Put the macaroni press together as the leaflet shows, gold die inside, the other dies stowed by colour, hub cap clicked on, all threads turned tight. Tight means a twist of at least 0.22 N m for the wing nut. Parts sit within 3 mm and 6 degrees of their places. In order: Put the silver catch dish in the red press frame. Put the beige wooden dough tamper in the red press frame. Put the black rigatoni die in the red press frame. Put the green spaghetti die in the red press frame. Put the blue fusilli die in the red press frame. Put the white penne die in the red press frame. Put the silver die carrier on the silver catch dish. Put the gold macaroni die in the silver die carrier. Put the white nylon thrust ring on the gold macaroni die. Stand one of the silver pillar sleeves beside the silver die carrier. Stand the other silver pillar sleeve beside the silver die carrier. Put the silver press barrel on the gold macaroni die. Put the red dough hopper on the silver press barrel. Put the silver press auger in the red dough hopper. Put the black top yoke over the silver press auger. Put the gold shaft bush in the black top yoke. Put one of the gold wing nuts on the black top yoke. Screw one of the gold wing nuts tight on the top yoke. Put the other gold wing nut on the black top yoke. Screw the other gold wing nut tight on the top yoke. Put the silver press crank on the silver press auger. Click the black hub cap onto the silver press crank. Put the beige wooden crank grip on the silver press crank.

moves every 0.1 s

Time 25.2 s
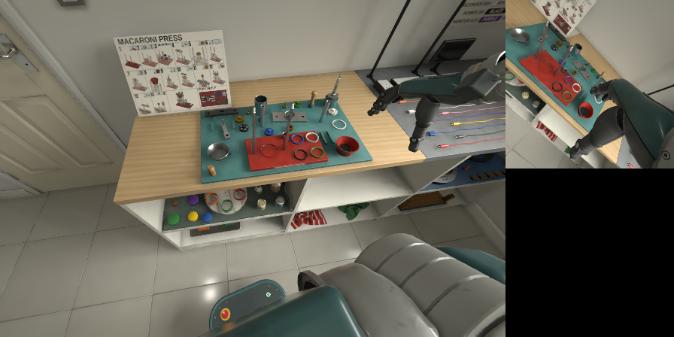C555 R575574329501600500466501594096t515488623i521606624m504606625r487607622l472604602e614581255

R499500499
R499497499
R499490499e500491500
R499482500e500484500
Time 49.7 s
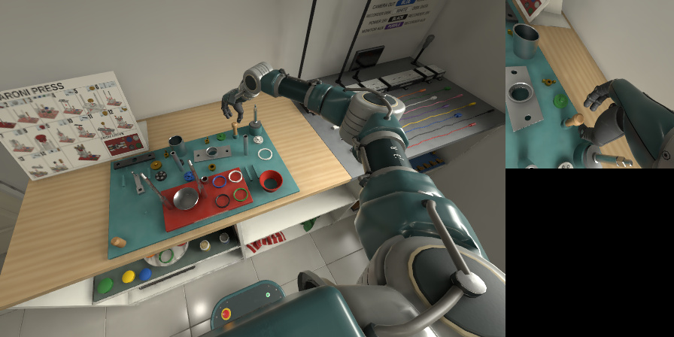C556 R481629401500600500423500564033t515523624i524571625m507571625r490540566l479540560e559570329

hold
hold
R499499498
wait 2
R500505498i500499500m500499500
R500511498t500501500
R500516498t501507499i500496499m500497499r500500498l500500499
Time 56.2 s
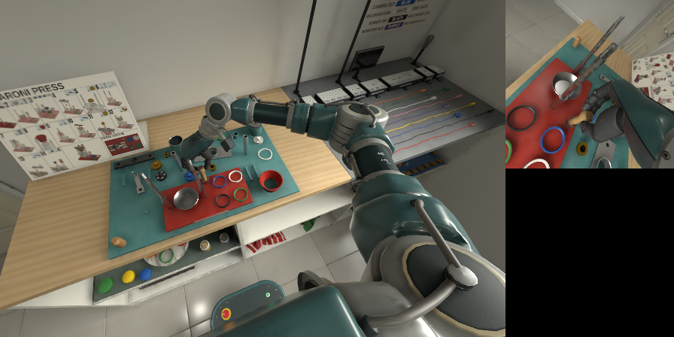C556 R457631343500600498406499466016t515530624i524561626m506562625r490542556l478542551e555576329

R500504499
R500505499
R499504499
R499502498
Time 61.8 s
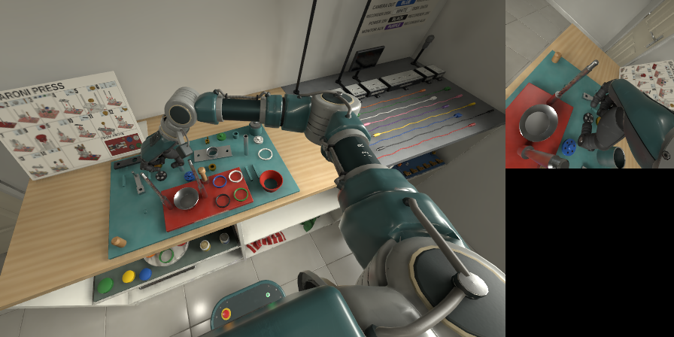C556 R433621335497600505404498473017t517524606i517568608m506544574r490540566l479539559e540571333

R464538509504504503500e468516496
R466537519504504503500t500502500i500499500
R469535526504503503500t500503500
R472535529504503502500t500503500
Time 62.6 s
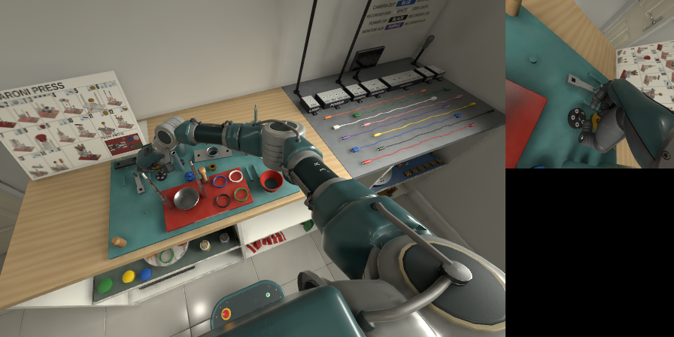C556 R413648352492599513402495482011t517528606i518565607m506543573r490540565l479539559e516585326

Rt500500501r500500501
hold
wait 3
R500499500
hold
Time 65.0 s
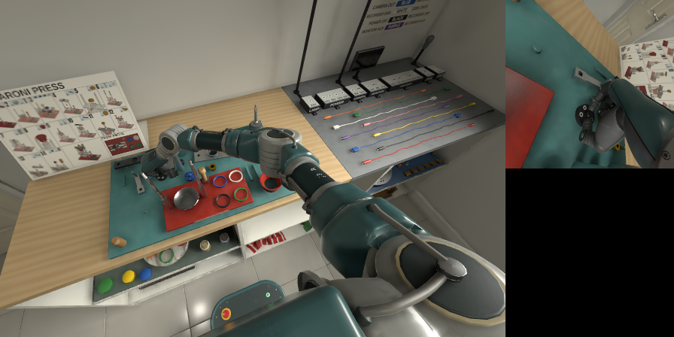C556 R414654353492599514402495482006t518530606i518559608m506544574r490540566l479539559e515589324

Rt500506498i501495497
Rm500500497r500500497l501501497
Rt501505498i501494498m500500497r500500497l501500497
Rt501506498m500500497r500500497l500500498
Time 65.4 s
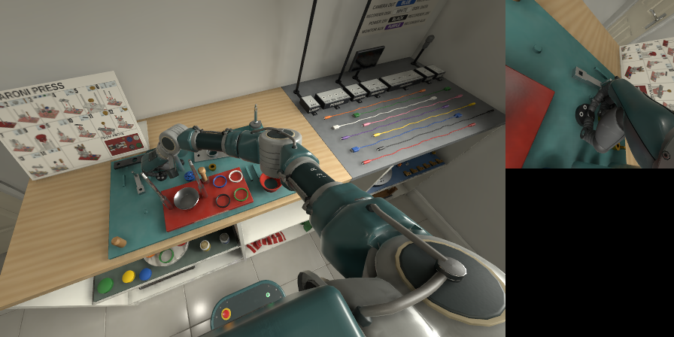C556 R414655353492599514402495482002t518533606i519558607m507544570r490540562l479539555e515589324

Ri501493498m500500497r500500497l500500498
Ri501493497m500500497r500500497l500500498
R500498499t500506497m500500497l500501498
R500493499m500500497r500501498l500501498
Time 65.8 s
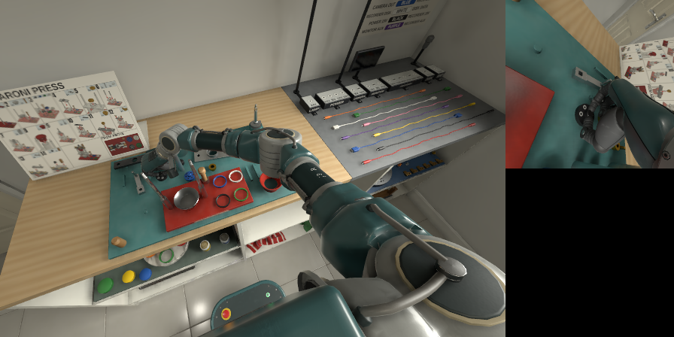C556 R414654353492599514402495482002t518534606i518557608m507544566r490540558l479540553e515589324

R500484499
R501470498m500501498l500501499e505483509
R502460499500501500500r499501499e508477512
R506452500500505500500e514474513
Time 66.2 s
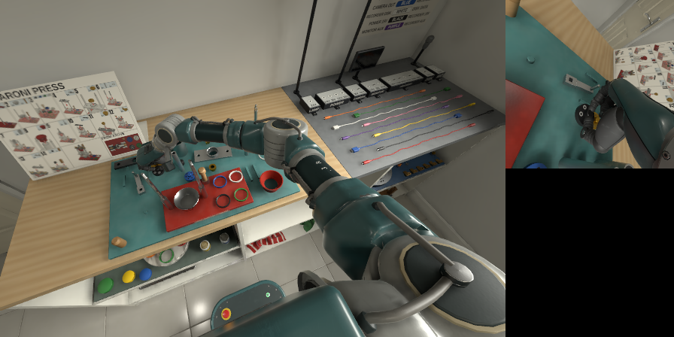C556 R414643353492599514402494482002t518534606i518557608m507545563r490541557l478541551e518582327

R512451501499509500500e520474513
R521454503499513500500r500502499l500501500
R531462504500517499500
R540473506500519499500
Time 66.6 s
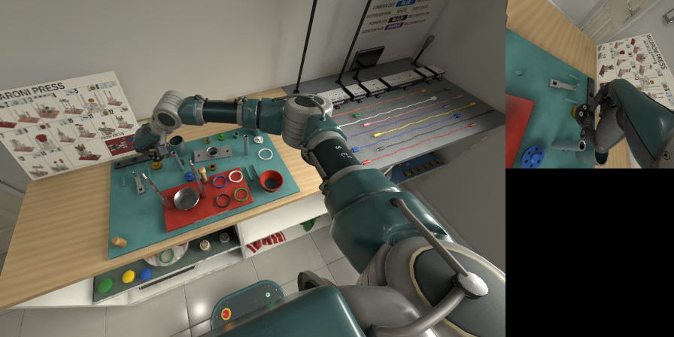C556 R423624354495599515400495501002t518534606i518557608m507545563r490543556l478542551e530572332

R546485507500519500500
R549498508499518500500
R549506507499518500500e542500496
R549512504500519500500
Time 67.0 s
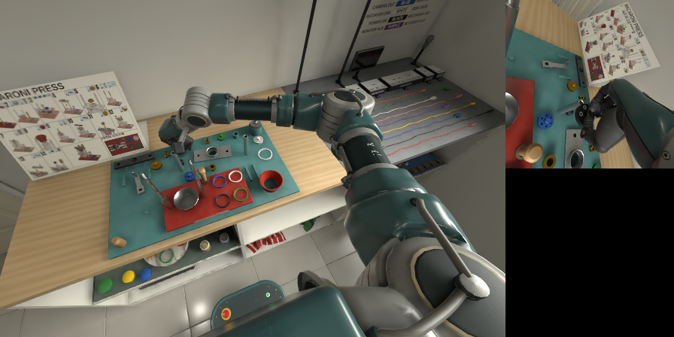C556 R443622358499599516404495528002t518534606i518557608m507545563r490543556l478542551e548570332

R548514500500519499500
R547517493500519499500
R544519486500518499500
R537521474500518499500
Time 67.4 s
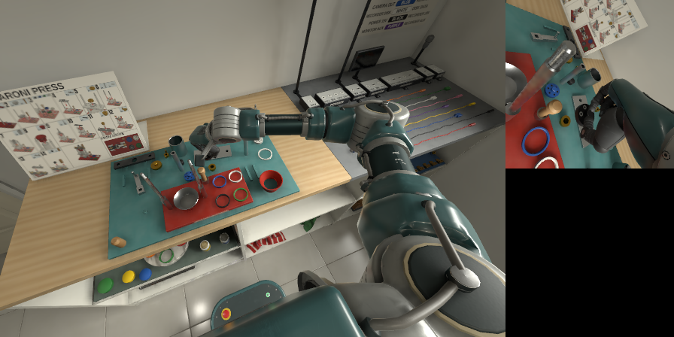C556 R464629356504599516416495553002t518534606i518557608m507545563r490543556l478542551e565574326

R528521465500519500500
R517520457500519500500e506521490
R510519453500518499500e494522494
R506520452499518499500e487526494
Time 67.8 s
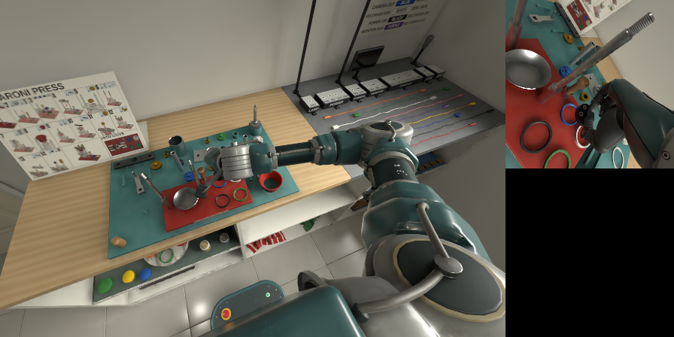C556 R473637340508599515433494574002t518534606i518557608m507545563r490543556l478542551e568583322

R504521456499517499500e484528493
R503520468500513499500e486524493
R501518480500508499500e491517495
R500511491
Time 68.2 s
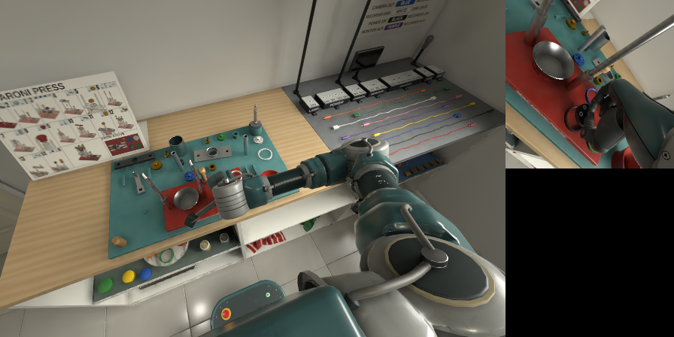C556 R475646326511599512449495586002t518534606i518557608m507545563r490543556l478542551e563593319

R500504496
hold
hold
R499500499
R499502500501500500500
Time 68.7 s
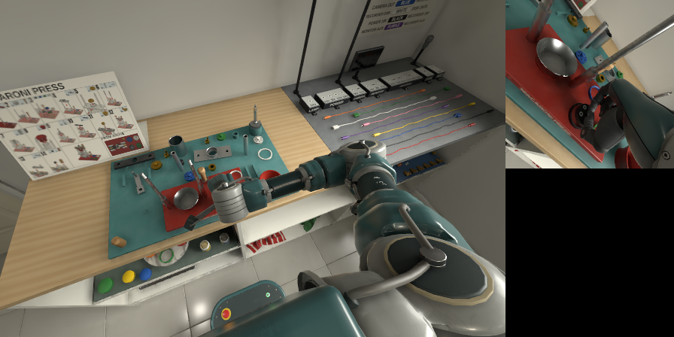C556 R475647326512599512450495586002t518534606i518557608m507545563r490543556l478542551e562594319

R499504500501500501500
R500505499
R500505499
R500504499
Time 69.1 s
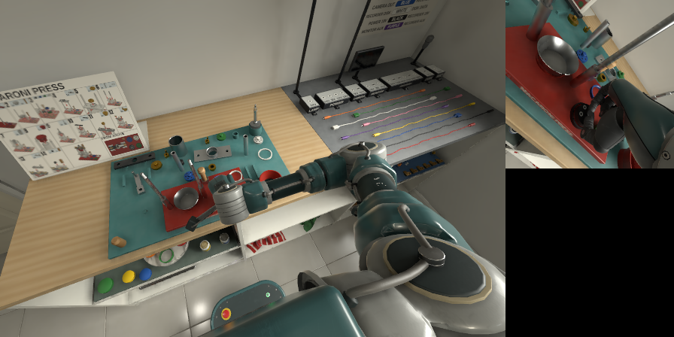C556 R475649326511599513450494586002t518534606i518557608m507545563r490543556l478542551e563594318

R499504499
R499504499
R499504499
hold
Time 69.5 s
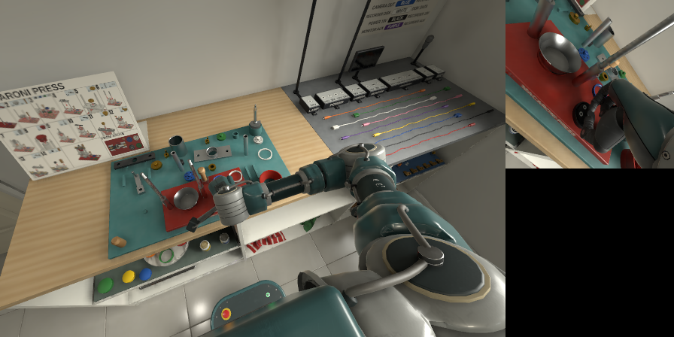C556 R475650326511599513450494586002t518534606i518557608m507545563r490543556l478542551e563595318

R500501498
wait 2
Rt500503499i500496499
Rt500499500i500499500
Ri500501500
R500501499t500498500i500502500
Rt500497500i500502500
Rt500496501i499503500
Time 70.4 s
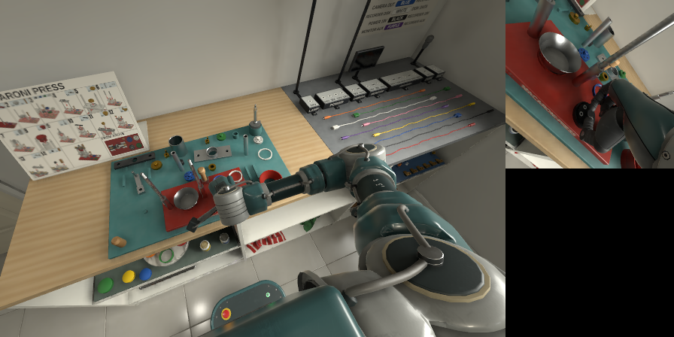C556 R475651326511599513450494586006t518531606i518559607m507545563r490543556l478542551e563595318

Rt500493502i499508500m500499504r500498503l501498502
Rt500493502i499509500m500498507r500497504l500499503
Rt499494501i499505500m500498507r500498506l501498505
Rt500495501i500501500m500500506l500499504
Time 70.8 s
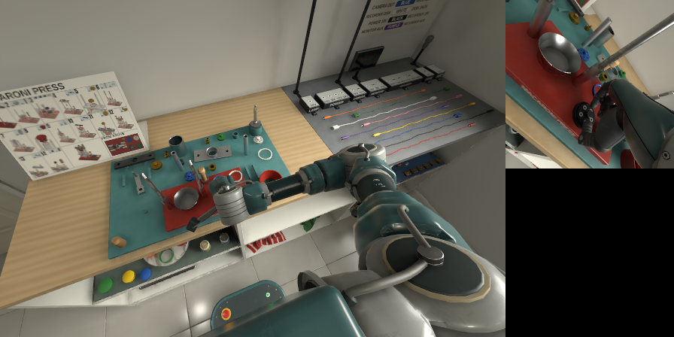C556 R475650326511599513450494586014t517526606i517568607m507543570r490540561l478540555e563595318

Rt500499500m500501505r500500506l501499505
R500500498t500504499i500497499m500501502r500500503l500500502
R500496499t501507499i501494498m500500497r500501498l501500499
R500490500t501507499i501494498m500500497r500500497
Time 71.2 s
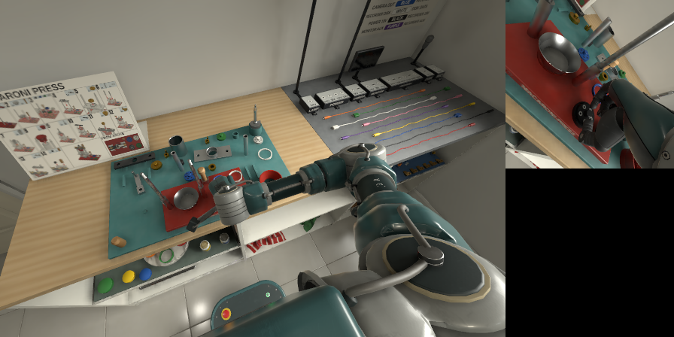C556 R475650326511599513450494586008t518530605i518563606m507543571r490541563l479539557e563595318

R502483508m500500497r500500497l501501498
R506478521500499501500t499496501i499504502m500500502r500499503l500500502
R511478534499498502500r500500504l500499503
R514481543498497502500r500500502e526471502
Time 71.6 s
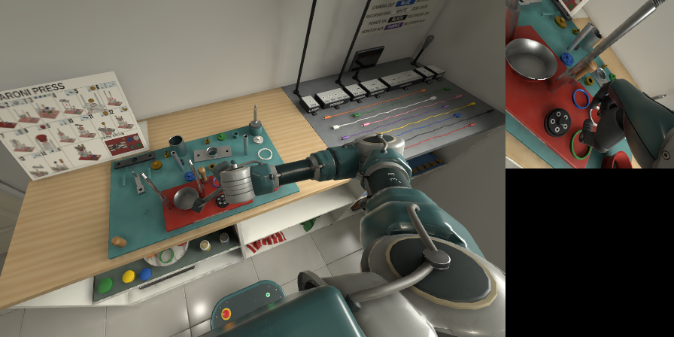C556 R479641337509599512448494585011t517528606i517565607m507543572r490540565l479539559e569589319

R514485548498497502500t500499501m499500502r500500501e524472501
R512486550499497502500r500500501e520476500
R509487550499497502500e513480501
R504488551499497503500
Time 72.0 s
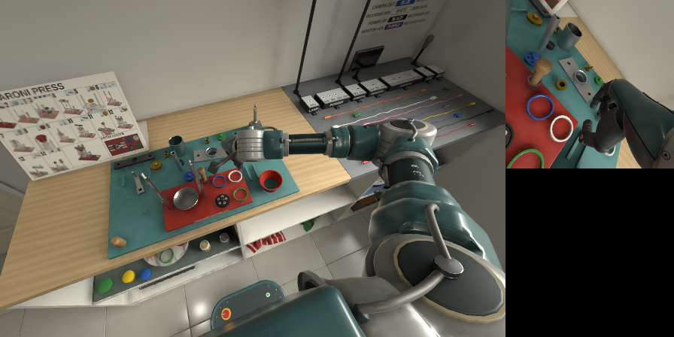C556 R483636358505599510444495583012t517528607i517566608m506543574r490540566l479539559e576578320

R497490551499497503500
R491493551499497502500
R484496550499497502500
R478498548499497502500
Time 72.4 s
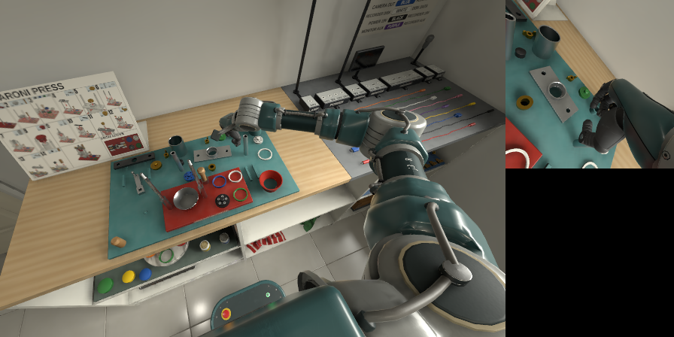C556 R479633380501600507441495580012t517528607i517566608m506543574r490540566l479539559e570575323

R475502545499497502500e464498515
R473507543499497502500
R476517538499497502500
R480528530499497502500
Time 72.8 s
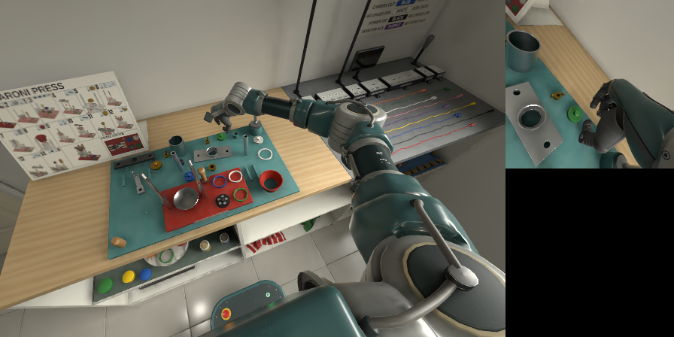C556 R469639397498600503437496577012t517528607i517566608m506543574r490540566l479539559e554576329

R487532518
R493527507
R498518500
hold
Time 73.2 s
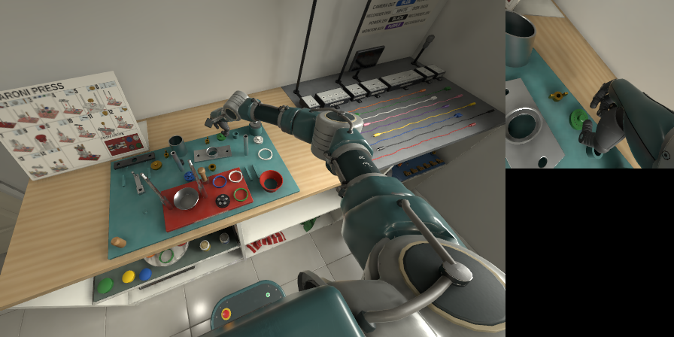C556 R467648401497600503436496577012t517528607i517566608m506543574r490540566l479539559e545581329

R500502498
hold
R499500498
hold
hold
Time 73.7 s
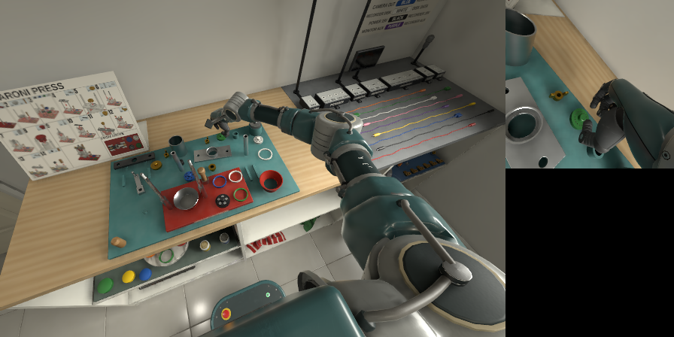C556 R467649401497600503436496577012t517528607i517566608m506543574r490540566l479539559e545581329

R499499498
hold
R499499498
R499499498
hold
R499500498t500501500i500498500
R499504498500500501500t500503499i500498499r500500499
R500509497t500501500i500498500r499500500
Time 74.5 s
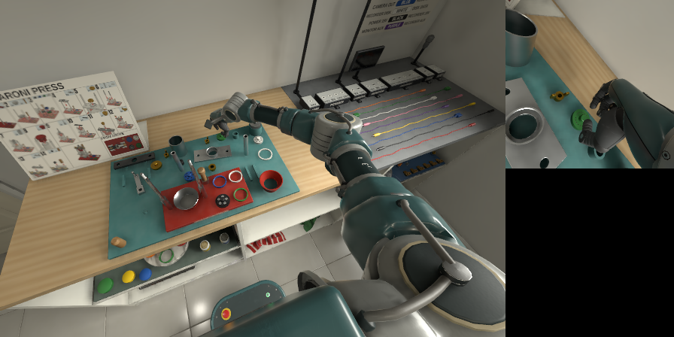C556 R466649401497600503436495577010t517529606i517565608m506543574r490540566l479539559e545582329

R500511498t500502499i500498499r500500499
R499511498t501504499i501496499m501500498r500501498l500501498
R499508498t500499500i500500501m500500501r500500501l500500501
R500505498t500498501i500501501r500500501l500500501
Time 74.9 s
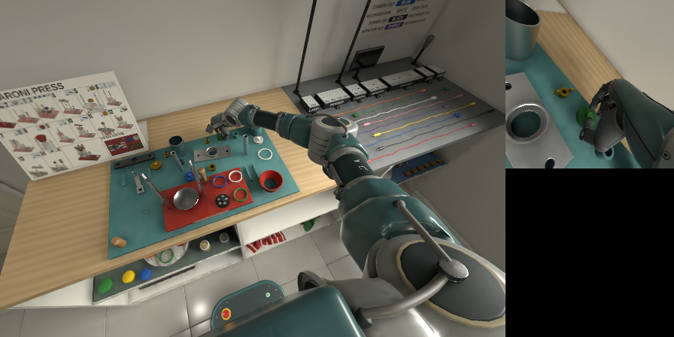C556 R466654401496600503436495577006t518532606i518563607m506543573r490540565l479539558e544584328

R500502499
hold
hold
Rt500503500i500497500
Rt500505500i500495500
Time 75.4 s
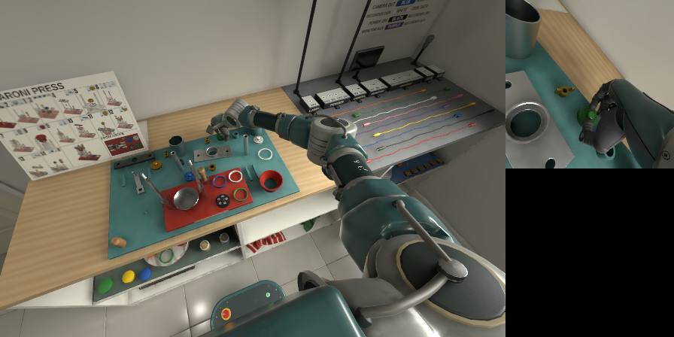C556 R466655401496600503436495577009t517530606i518564608m506543574r490540566l479539560e543585328

Ri500495500
Ri501494500
Rt500497500i501494500
Rt500498499i500498498
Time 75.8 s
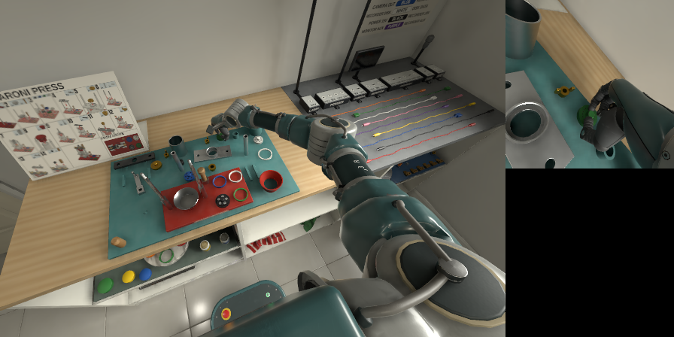C556 R466655401496600503436495577003t517533607i518559609m506543574r490540566l479539560e543585328

Rt500502498i500497497m500501498r500500498l500500498
Rt501507497i501496497m500500497r500500497l501500497
Rm500500497r500500497
Rt501507497i501494497m500500497r500500497l501501497
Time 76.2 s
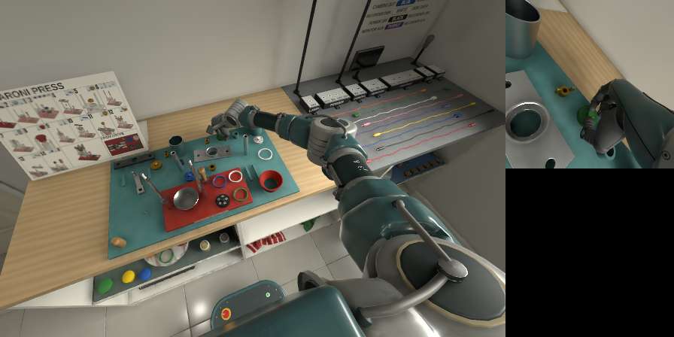C556 R466655401496600503436495577002t518533606i519558608m506543572r490540563l479539557e543585328

Ri501493497m500500497r500500497
Rm500500497r500500497l500500498
Rm500500497r500500497l500500498
hold
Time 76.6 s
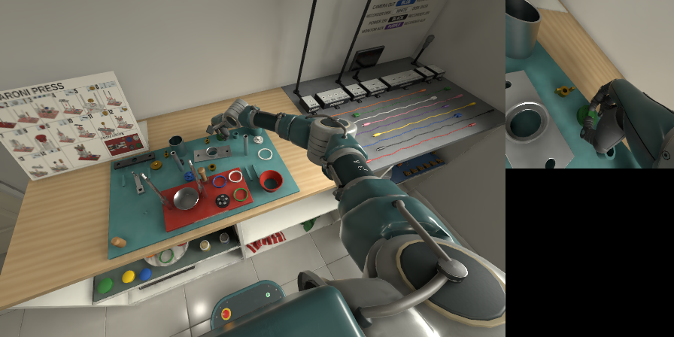C556 R466655401496600503436495577002t518534606i519558608m506544567r490540559l479540554e543585328

Rm500500497r500501497l500501498
R500499498
Rm500500497l500501498
hold
R500499499m500501498r499501499l500501499
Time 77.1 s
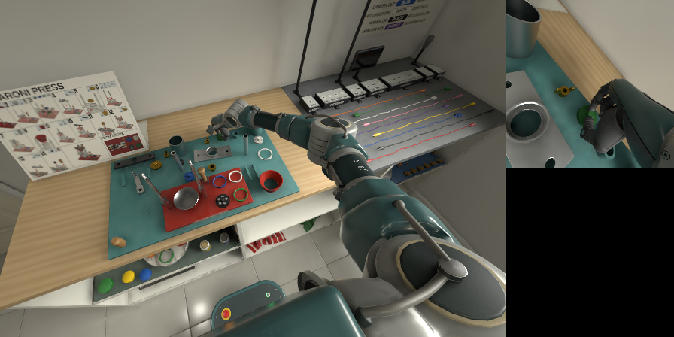C556 R466655401496600503436495577002t518534606i519558608m506544564r490541557l478541551e543585328

hold
hold
R501490494500499500500r500502499
R503481488500496500500
